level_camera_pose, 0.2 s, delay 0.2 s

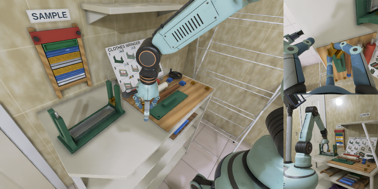R 31 389 426, 0 99 12, 1 -12 99, 50, tips 0 -56 146, 20 7 146, -21 8 146. Base. Camera 524, 2 60 80, 100 -3 0
R508597356500599512501488599050t500500500i500500500m500500500 B500500500

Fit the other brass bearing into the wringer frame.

R486588353494599510458488590035i487499495m513498495
